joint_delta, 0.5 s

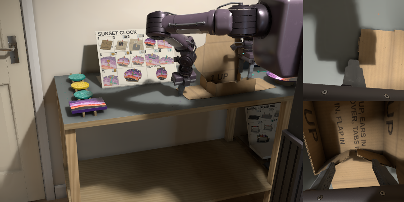R joints 91 23 -111 78 -70 6 52, 539 -123 76, 0 0 -100, 100 5 0, 73. L joints 79 53 -109 100 -47 -24 134, 517 247 15, 35 -1 -94, 7 -100 4, 0. Torso joints 793. Base. Camera -996 886 695, 87 -28 -41, -30 -95 2

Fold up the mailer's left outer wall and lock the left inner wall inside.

R493500496501506495502501 L502543520524529550484500 B500500499
